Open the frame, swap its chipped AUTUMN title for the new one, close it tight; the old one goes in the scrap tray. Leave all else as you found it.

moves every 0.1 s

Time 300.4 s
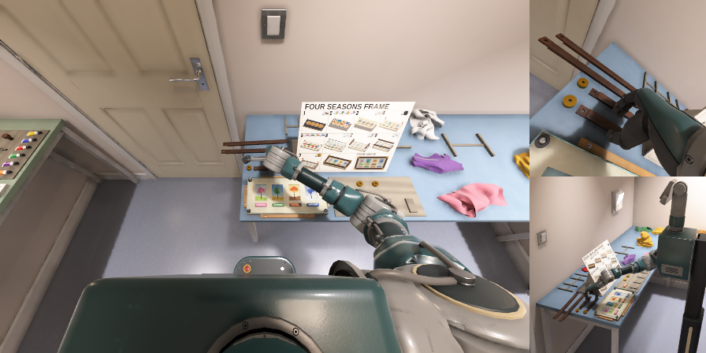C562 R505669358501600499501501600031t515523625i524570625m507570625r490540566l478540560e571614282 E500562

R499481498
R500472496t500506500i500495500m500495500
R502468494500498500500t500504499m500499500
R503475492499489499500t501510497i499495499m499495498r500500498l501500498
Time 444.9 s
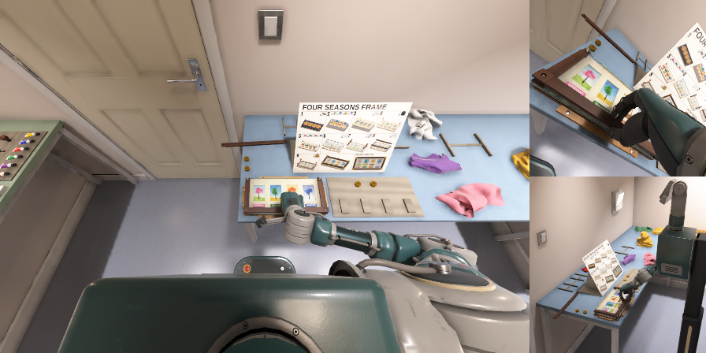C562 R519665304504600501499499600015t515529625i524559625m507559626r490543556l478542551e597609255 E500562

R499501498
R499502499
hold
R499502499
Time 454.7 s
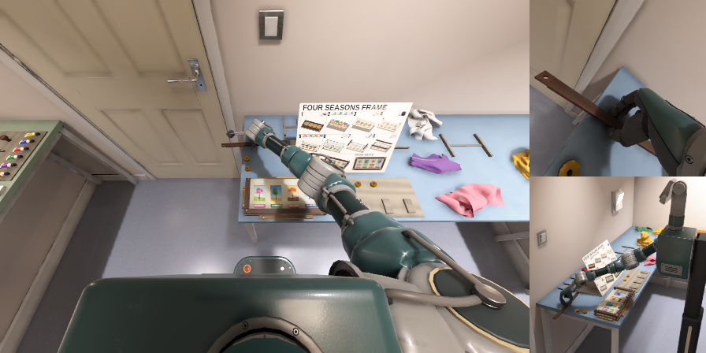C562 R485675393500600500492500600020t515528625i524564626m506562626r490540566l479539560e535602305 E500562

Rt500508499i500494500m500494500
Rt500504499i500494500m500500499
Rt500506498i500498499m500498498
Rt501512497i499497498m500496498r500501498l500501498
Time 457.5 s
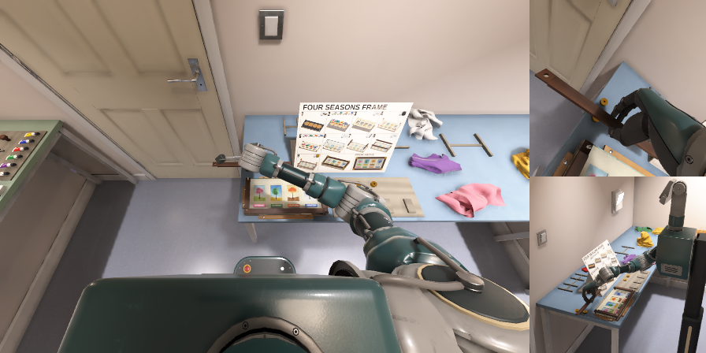C562 R487657350500600500495500600015t515530625i523560625m506560625r489542556l478541551e561613290 E500562

R544501480500501500500e542497480
R549500482499501500500e544494479
R548500482499501499500e544491478
R546500484500501499500e541487477
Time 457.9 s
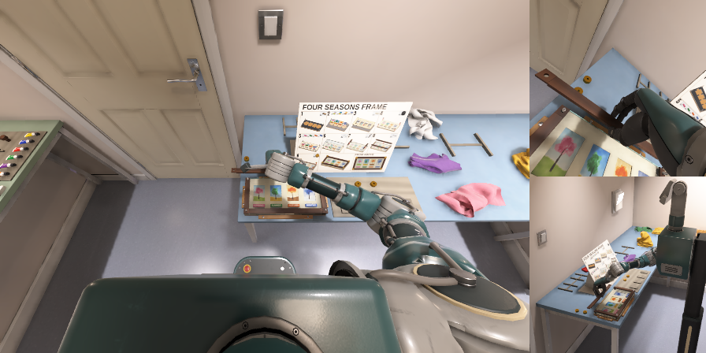C562 R507657343500600500497500600015t515530625i523560625m506560625r489542556l478541551e580610281 E500562

R539501486500501500500e535487479
R530502489e526489483
R518505493e515493489
R507510497
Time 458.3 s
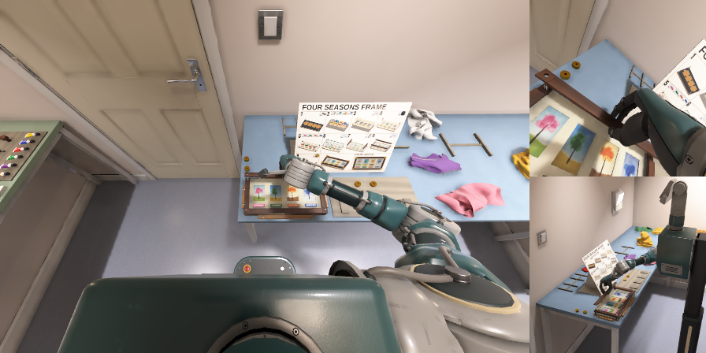C562 R519659339500600500497500600015t515530625i523560625m506560625r489542556l478541551e592606273 E500562

R501511498
R499506499
R499501499500501499500
hold
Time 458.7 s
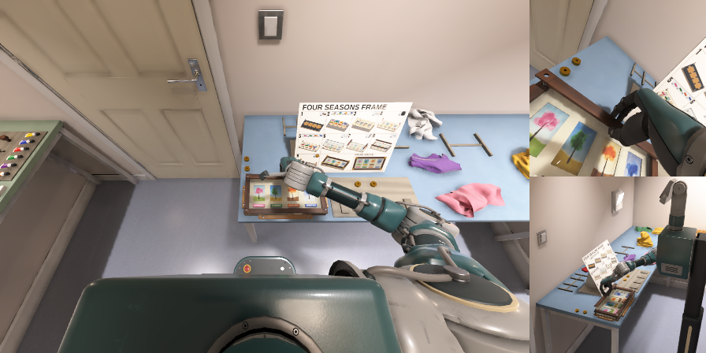C562 R519661339501600500498500600015t515530625i523560625m506560625r489542556l478541551e591607272 E500562

R499499499500500500500t500517495i499493498m500493497r500501499
hold
hold
R498504500500499499500
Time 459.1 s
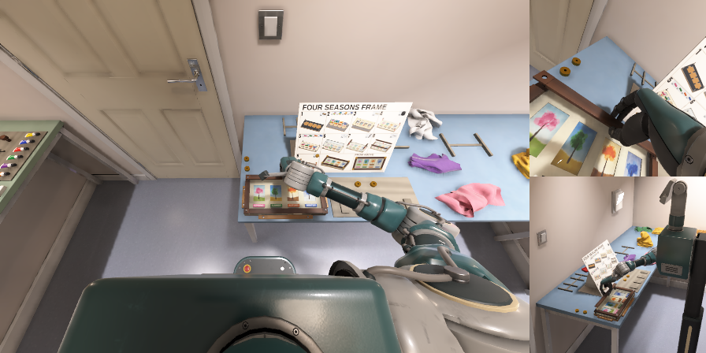C562 R519661339500600500498500600015t514530625i523561625m506560626r490543556l478541551e591607272 E500562

R497507501500499498500
R497506500500499498500
R499504499
R500502499
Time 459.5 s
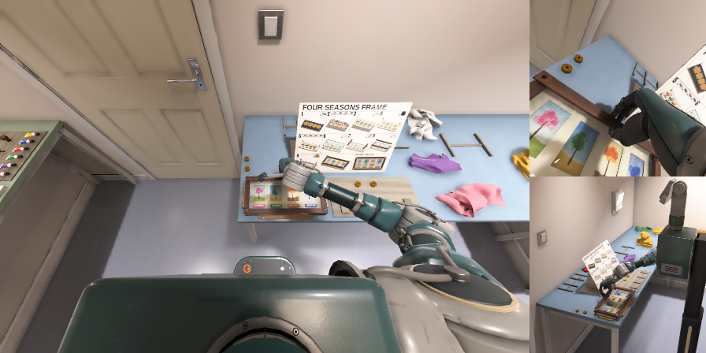C562 R519664339502600500497500600015t514530625i523561625m506560626r490543556l478541551e590608272 E500562

R499502499
R499501499
R499502498
R499502497
Rt502516495
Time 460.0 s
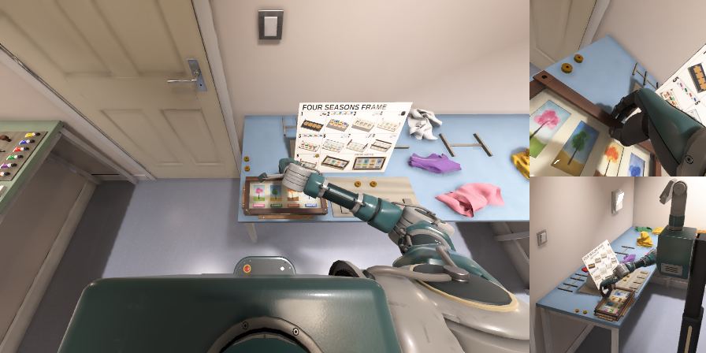C562 R519664339502600500497500600015t514531625i523561625m506561625r490543556l478541551e590608272 E500562

R499502499
R499503500
R499503501
R499503501
hold
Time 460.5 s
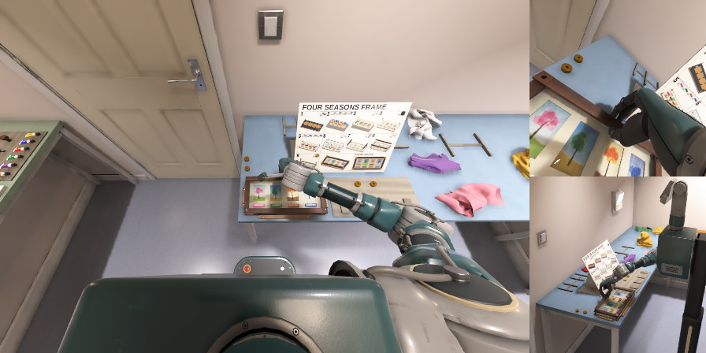C562 R519664340502600500497500600015t514530625i523560625m506560625r490543556l478541551e590608273 E500562

R500504500
R500505499
R500506498
hold
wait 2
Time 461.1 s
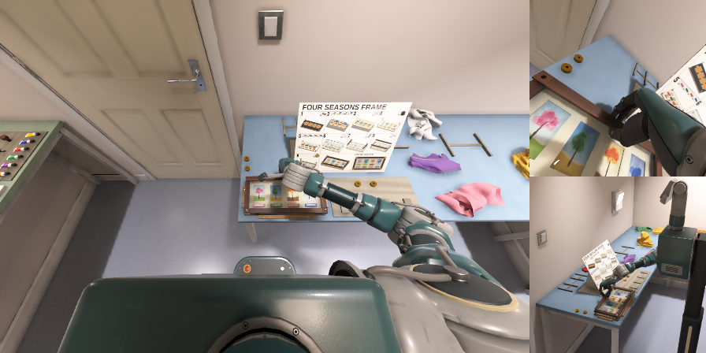C562 R519665340502600500497500600015t514530625i523560625m506560625r490543556l478541551e590608273 E500562

R499501499
R499496499
R499492499
R500490499501500500500
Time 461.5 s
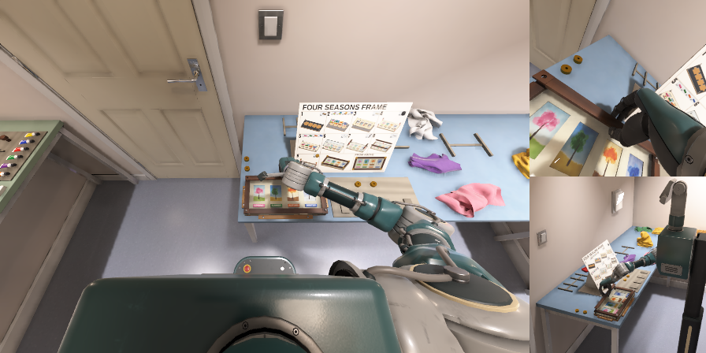C562 R519662340502600500497500600015t514530625i523560625m506560625r490543556l478541551e590608272 E500562

R499492499
hold
Rt503517495
hold
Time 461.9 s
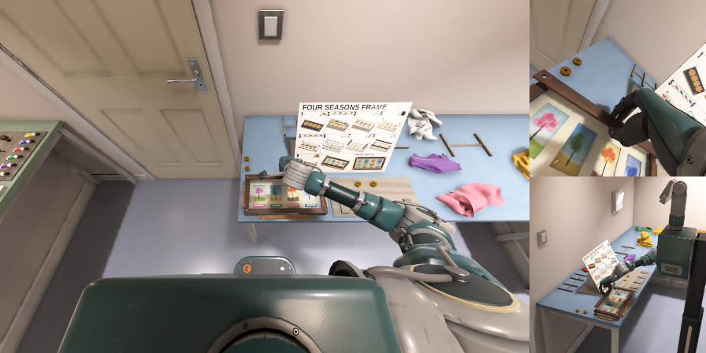C562 R519661340502600500497500600015t515530625i523560625m506560625r490543556l478541551e590607273 E500562

hold
R499503498500502500500
R499506498500503500500
R499506498
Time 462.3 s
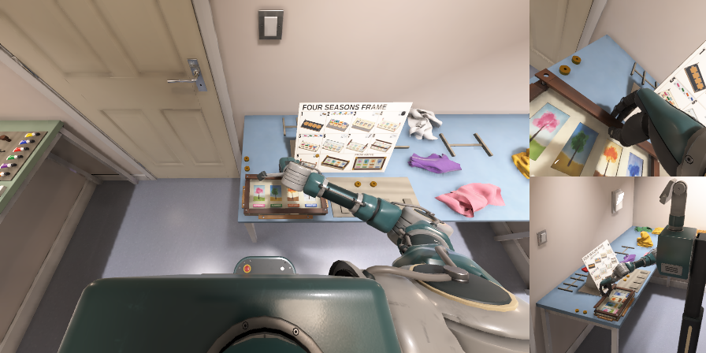C562 R519663340502600500499500600015t515530625i523560626m506560625r490543556l478541551e590608272 E500562

R499504499500501500500
R499502499
R499501499
R499501498
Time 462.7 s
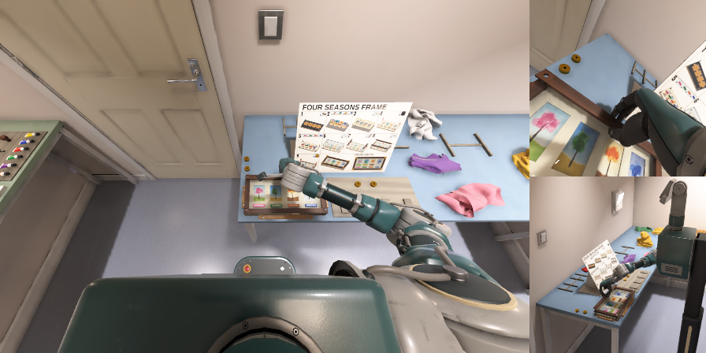C562 R519664339502600500500500600015t515530625i523560626m506560625r490543556l478541551e589609272 E500562

hold
R499500497
hold
R499501498
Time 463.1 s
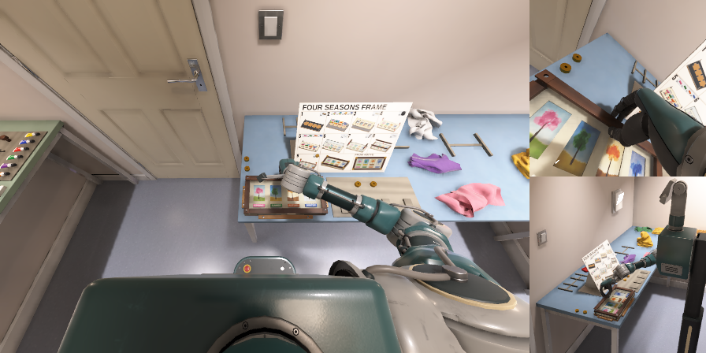C562 R519664339502600500500500600015t515530625i523561626m506560625r490543556l478541551e589609272 E500562

R499500498
R499500499
R499500501
R499500502
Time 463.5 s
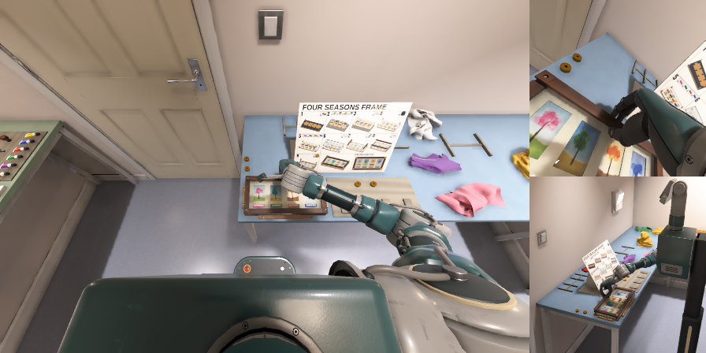C562 R518665339502600500500500600015t515530625i523561626m506560625r490543556l478541551e589609271 E500562

R499499502
R499499501
R499500501
R499500502
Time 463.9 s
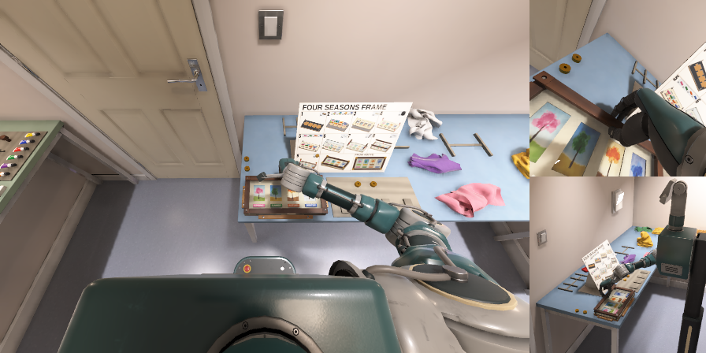C562 R518665340502600500500500600015t515530625i523560625m506560625r490543556l478541551e589609272 E500562

hold
R500500501
R500501499
R500501497
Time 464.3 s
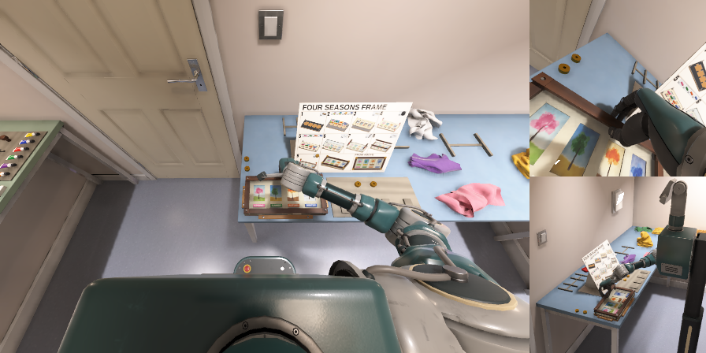C562 R519665340502600500500500600015t515530625i523560625m506560625r490543556l478541551e589609272 E500562

R499501497e502498501
R499502498
R499502499
hold
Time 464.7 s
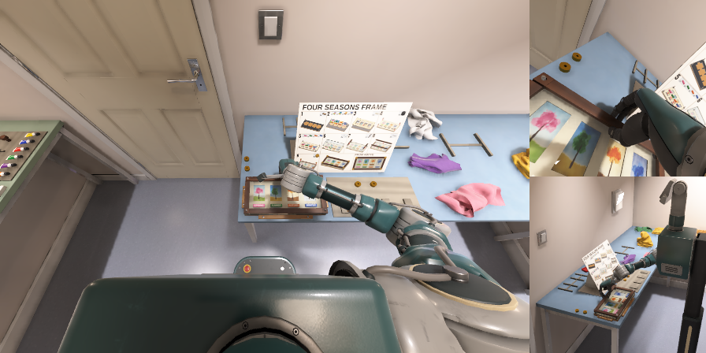C562 R519666340502600500500500600015t515530625i523560626m506560625r490543556l478541551e589609272 E500562

hold
hold
R500498498500501501500
R500496497500501502500
R500497497
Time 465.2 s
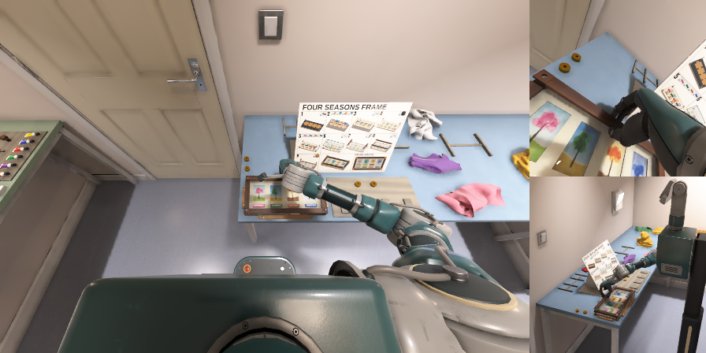C562 R519665339501600500500500600015t515530625i523560625m506560625r490543556l478541551e590609272 E500562

R500498497
hold
hold
hold
R499500500t502516496i499492497
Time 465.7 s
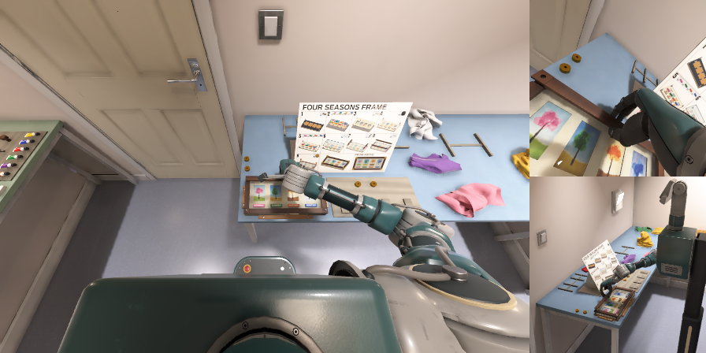C562 R519665339500600500500500600015t515530625i523560625m506560626r490543556l478541551e590608271 E500562

hold
R499499501
R499499501
R499500501
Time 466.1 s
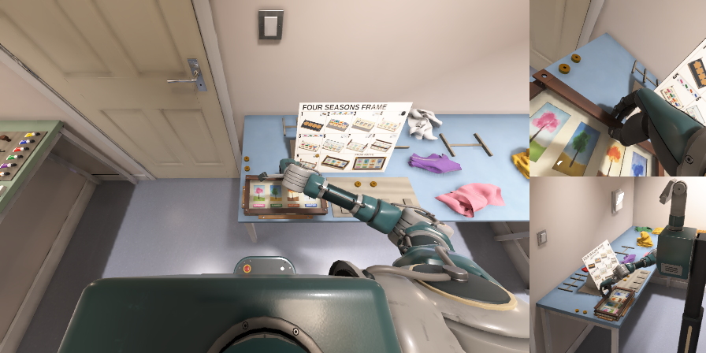C562 R519665339500600500500500600015t515530625i524560625m506560625r490543556l478541551e590609272 E500562

hold
R499500499
R499501498
hold
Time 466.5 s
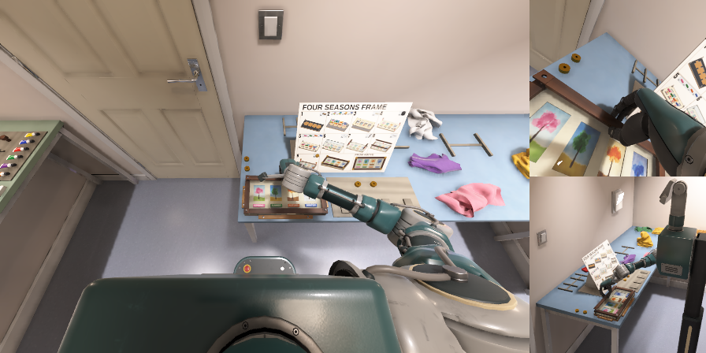C562 R519665339500600500501500600015t515530625i524560625m506560625r490543556l478541551e590609272 E500562

R499501498
R499501499
hold
R499500499
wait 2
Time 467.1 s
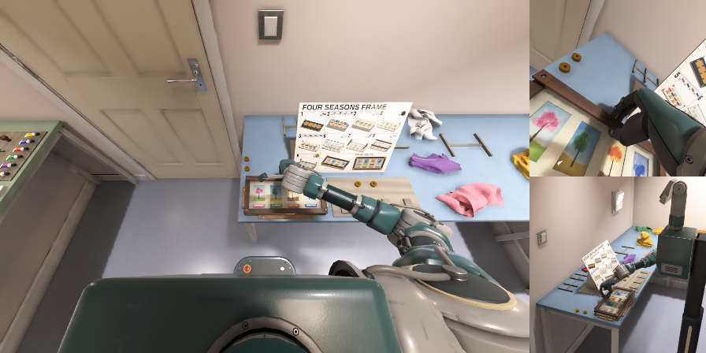C562 R519666339500600500500500600015t515530625i524560625m506560625r490543556l478541551e590609271 E500562

R499500500
R499501501
R498501501
R497501500
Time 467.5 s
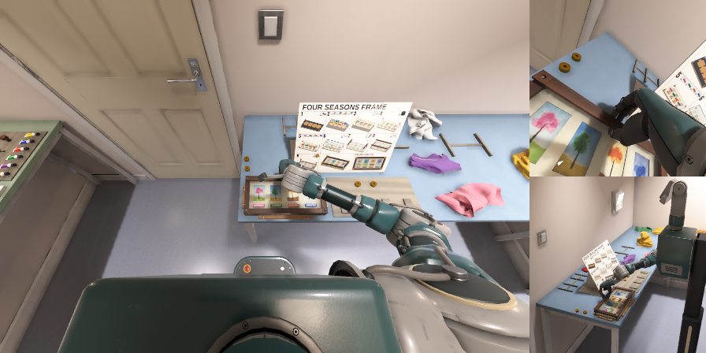C562 R519667340500600500501500600015t515530625i524560625m506560625r490543556l478541551e589609272 E500562

hold
hold
R501500499
R504501499
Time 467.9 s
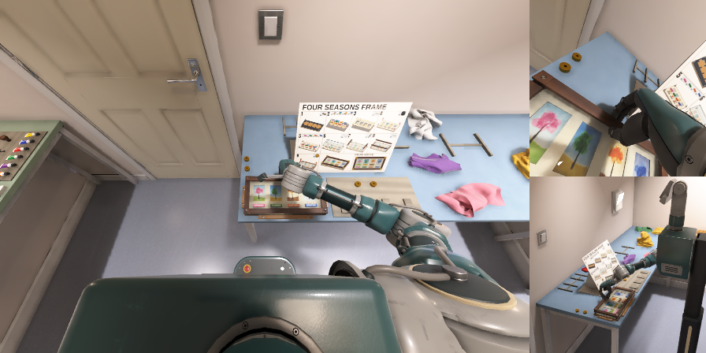C562 R519667340500600500500500600015t515530625i524560625m506560625r490543556l478541551e589609272 E500562

hold
hold
R500501499
R499502499
R499502498
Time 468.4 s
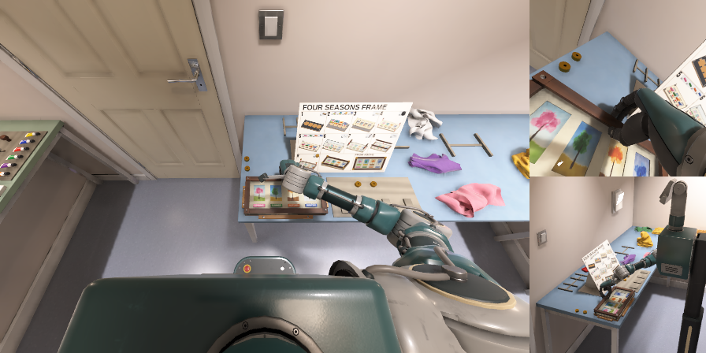C562 R519667340500600500500500600015t515530625i524560625m506560625r490543556l478541551e590609271 E500562

R499501498
R499501498
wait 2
R499500499t501508498i499496499m500496499
Rt500499500i500499500m500499500
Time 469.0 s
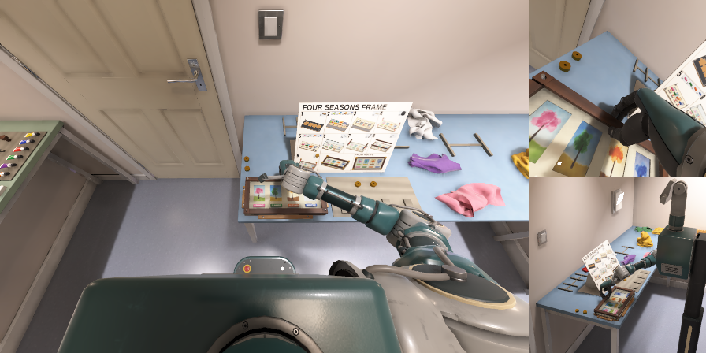C562 R519667340500600500500500600016t515530625i524561625m506561626r490543556l478541551e589609271 E500562

R499499500i500501500m500501500
R499499501t500498500i500501500m500502500
R499499502t500499500i500502500m500503500
R499498503t500498500i500503500m500503500
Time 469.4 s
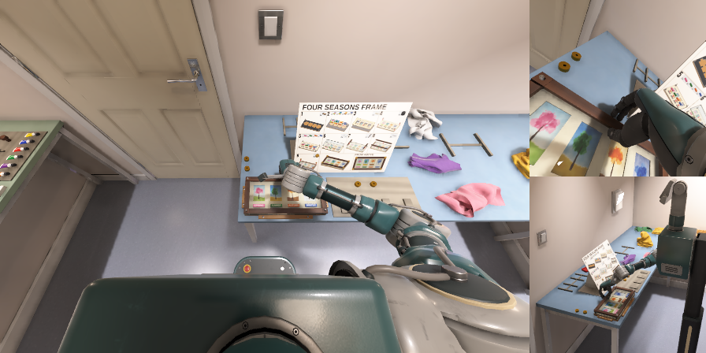C562 R519667340500600500500500600020t515527625i524562626m506563626r490543556l478541551e589609271 E500562

R499498503t500494500i500507500m500507500r500499504l500499502
R500499503t500495499i500507500l501497503
Rr500498507l501498505
R499500501t501500499l501499503
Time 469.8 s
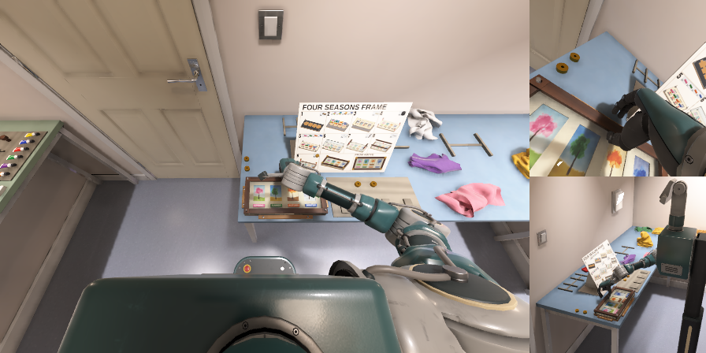C562 R519667341500600500501500600034t515521625i524570626m506569626r490541561l479539555e589609272 E500562

Rt501502499r500500504l500500502
Rt500503500r500500502l500500502
R499499498t500504500r500500502
R499499496r500500502l501500502
